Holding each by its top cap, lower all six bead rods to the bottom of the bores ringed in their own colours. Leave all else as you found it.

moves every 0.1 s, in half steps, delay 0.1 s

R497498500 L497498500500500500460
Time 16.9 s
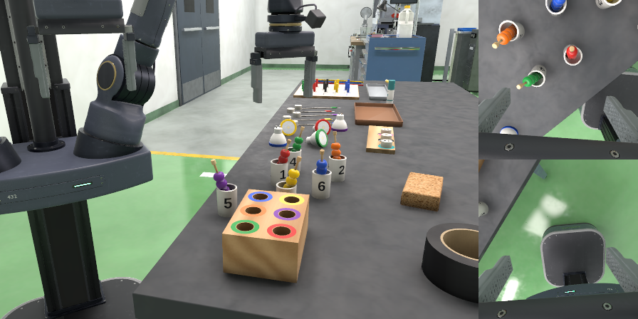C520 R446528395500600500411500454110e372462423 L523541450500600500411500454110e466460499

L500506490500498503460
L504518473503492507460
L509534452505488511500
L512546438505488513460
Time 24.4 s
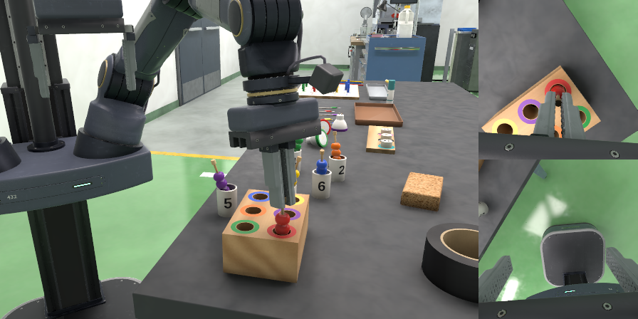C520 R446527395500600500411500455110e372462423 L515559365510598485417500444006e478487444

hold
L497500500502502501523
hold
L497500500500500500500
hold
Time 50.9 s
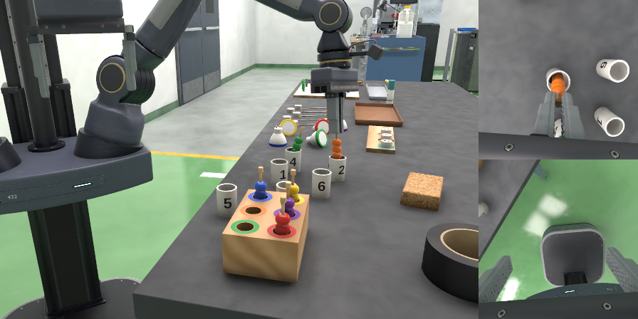C520 R446527395500600500411500455110e372462423 L551556448503599487431492428006e485472490

L498418486519500504500
L488406479509502501500
L474406464
L458420444502502501500
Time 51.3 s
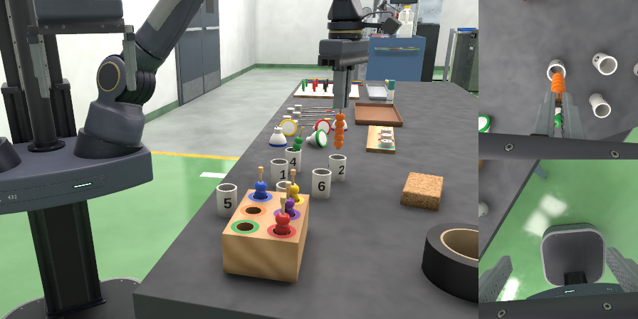C520 R446527395500600500411500455110e372462423 L550540444500600500431500428006e483471485

L447440429500502500500
L440464419500504500500
L437478415
L435488411e498504467
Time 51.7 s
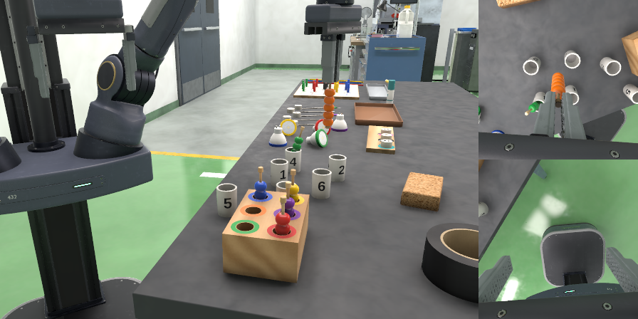C520 R446527395500600500411500455110e372462423 L540529429500600500429500429006e480470480

L435494411500502500500
L434498410500504500500
L435500411
L435498411499502502500
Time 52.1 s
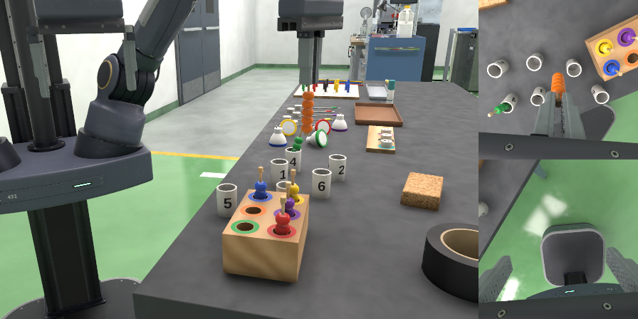C520 R446527395500600500411500455110e373462423 L526528410500600501428501430006e479471471

L435498411499502502500
L434504410498504499500
L434514413
L445532428500502500500
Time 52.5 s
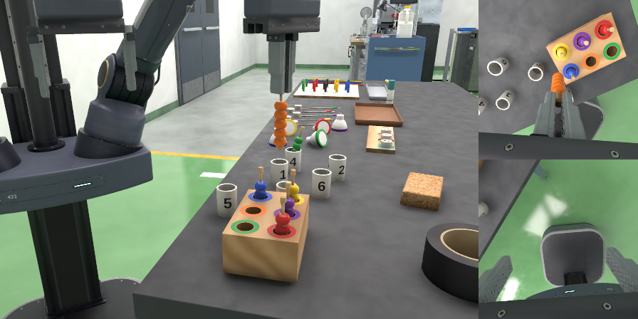C520 R446527395500600500411500455110e373462423 L513529391500600500427500432006e476475459

L459556447
L476564468497502500500
L486556485498504499500
L493536495
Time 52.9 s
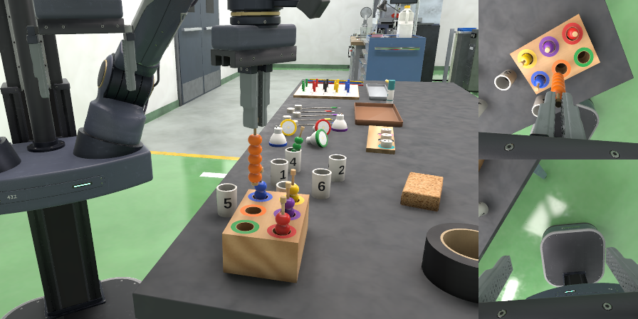C520 R446527395500600500411500455110e372462423 L506540380500600500426500433006e476478453

L497516500
hold
hold
hold
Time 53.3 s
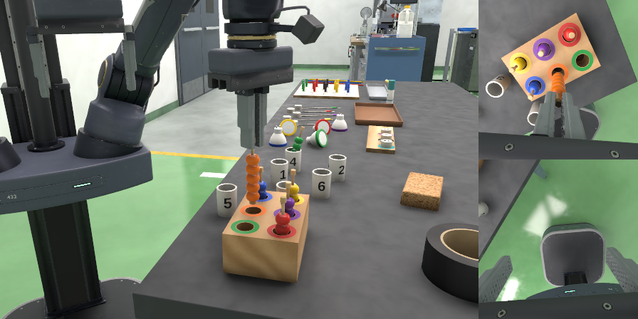C520 R446527395500600500411500455110e372462423 L506544380500600500425500434006e476478453

L499506502
L500516500497500500500
L499524502
L497526500
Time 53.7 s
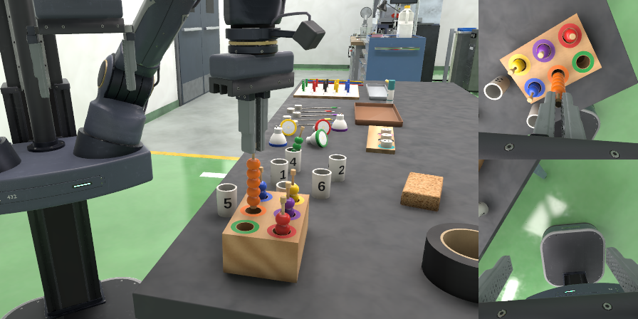C520 R446527395500600500411500455110e372462423 L506546380500600499425499433006e477479453

L497532500
L497538500
L499540502
L499536502
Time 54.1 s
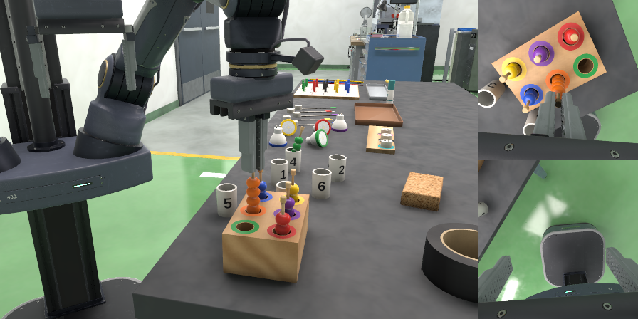C520 R446527395500600500411500455110e373462423 L506555380500600499425499434006e478480452

L499528502
L496518502
L496508502
hold
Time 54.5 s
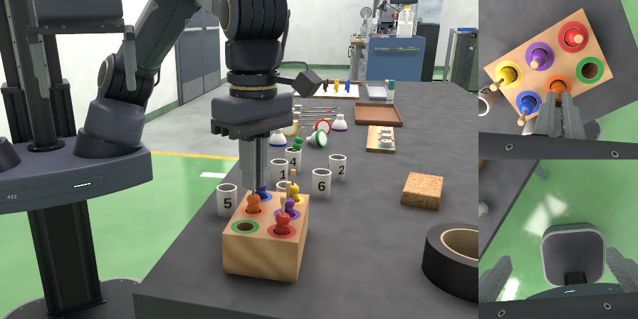C520 R446527395500600500411500455110e373462423 L506559380500600499425499434006e479481452

hold
L497502500502500501523
hold
hold
hold
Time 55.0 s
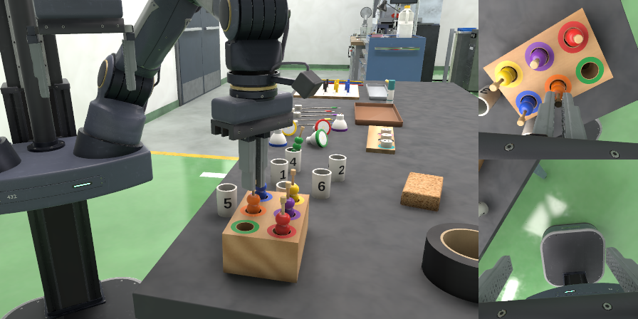C520 R446527395500600500411500455110e373462423 L506560380500600499425499434022e479482451

hold
hold
L499484502
L499464504
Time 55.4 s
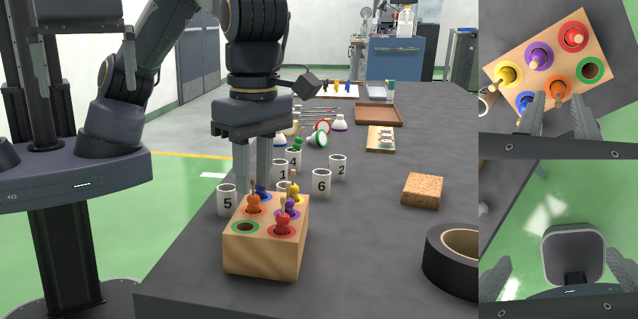C520 R446527395500600500411500455110e373462423 L506559380500600500425499434029e479481452

L505452521499498502500
L515452552497498505500
L527462580497496508500
L532478593497496508500
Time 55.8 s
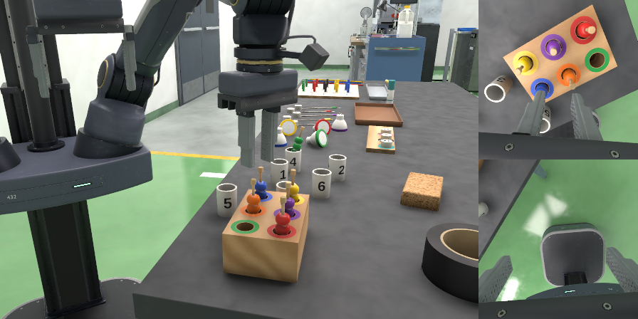C520 R446527395500600500411500455110e372462423 L509550389497600498426496432029e479476461

L533494596499496509500
L533498596498498510500
L533498596498498510500
L535498600497496508500
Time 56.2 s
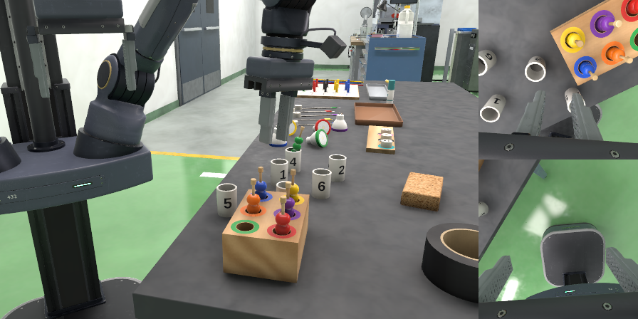C520 R446527395500600500411500455110e372462423 L516549407491599496428490431029e480472472

L533498599497496508500
L532498598499496509500
L533498596499496509500
L533498596497496508500
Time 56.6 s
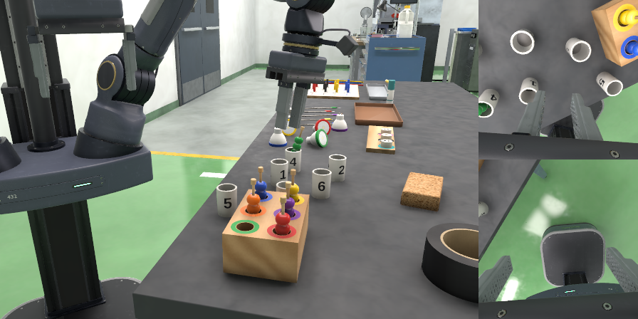C520 R446527395500600500411500455110e373462423 L524549430484598493431484429029e480468486

L533498599497496508500
L532498601499496509500
L533500599498496510500
L532506591496498509500
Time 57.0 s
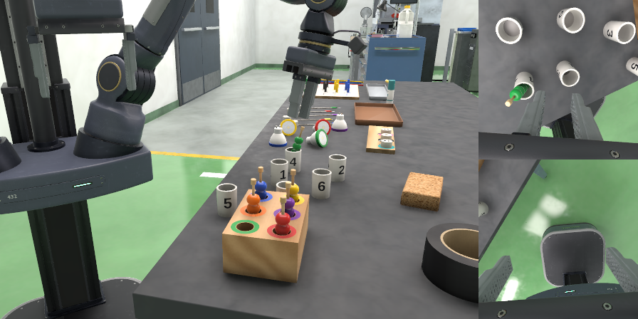C520 R446527395500600500411500455110e373462423 L532550451478597490435478428029e480468493

L526516574497498508500
L517524553499496509500e522518513
L508522530e520516509
L501512513
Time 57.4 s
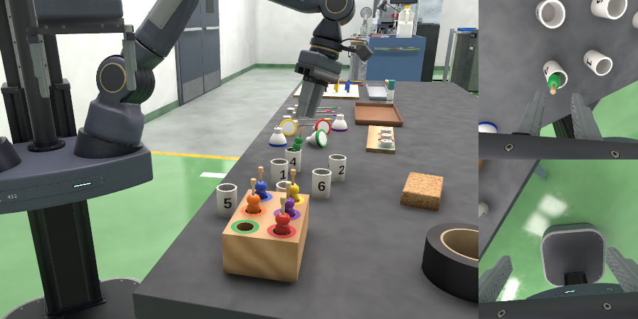C520 R446527395500600500411500455110e372462423 L536553462472595488438473427029e483470496

L497500500500500500500
hold
L497498500
L496504499
